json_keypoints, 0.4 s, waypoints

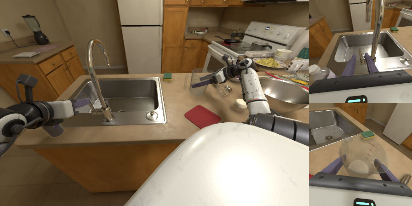R 363 -743 80, 79 3 -62, 4 -100 0, 112. L 599 -126 157, 59 -63 -50, -70 -71 6, 36. Camera 128 -63 457, 52 -56 -64, -74 -68 0
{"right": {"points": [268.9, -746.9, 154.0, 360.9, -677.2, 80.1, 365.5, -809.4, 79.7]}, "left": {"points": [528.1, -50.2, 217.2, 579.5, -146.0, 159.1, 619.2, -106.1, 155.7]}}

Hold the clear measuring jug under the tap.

{"right": {"points": [305.7, -695.0, 177.4, 397.9, -630.3, 103.4, 402.3, -752.5, 103.3]}, "left": {"points": [527.9, -49.4, 217.3, 579.3, -145.3, 159.4, 619.0, -105.3, 156.0]}}
